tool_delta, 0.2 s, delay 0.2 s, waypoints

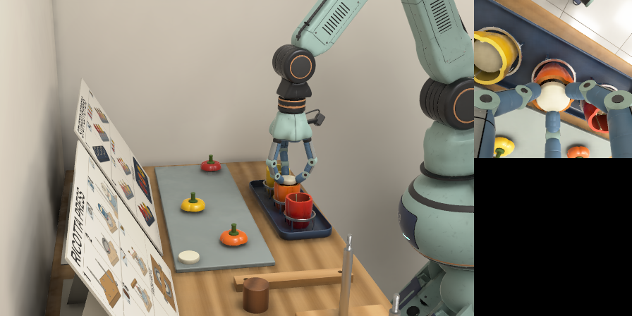R 124 530 1386, 0 100 -1, 17 -1 -98, 32, tips 0 -24 146, 21 12 145, -21 12 145. Camera 616, 1 33 94, 100 -2 0

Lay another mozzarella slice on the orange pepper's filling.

R500500500500500501502t500498500i502501500m498501500
